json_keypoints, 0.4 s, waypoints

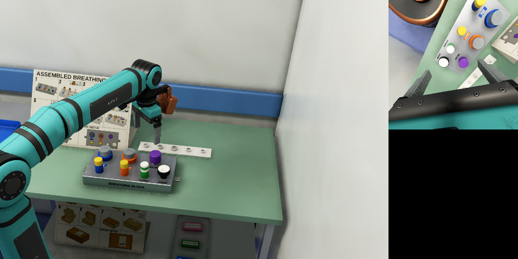R 430 -320 1031, 0 0 -100, 86 51 0, 110. Base. Camera -713 -251 1845, 80 -17 -57, -16 -99 5
{"arm": {"points": [430.2, -319.3, 1150.7, 374.2, -352.5, 1030.9, 485.8, -287.0, 1030.4]}, "base": [0.0, 0.0, 0.000]}

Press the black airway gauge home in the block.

{"arm": {"points": [430.4, -318.1, 1151.5, 374.4, -351.0, 1031.5, 486.2, -285.5, 1031.4]}, "base": [0.0, -0.1, 0.000]}
